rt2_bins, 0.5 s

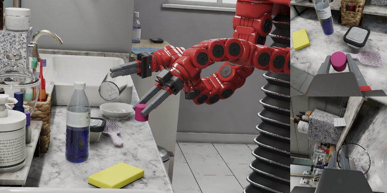R 726 -374 1063, 90 -39 -18, -23 -9 -97, 8. L 854 -160 1007, 72 -30 -63, -38 -92 0, 38. Camera 1957 628 1400, -79 -56 -25, -59 80 7

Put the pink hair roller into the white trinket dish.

0 118 78 147 99 193 122 254 128 128 128 128 128 128 149
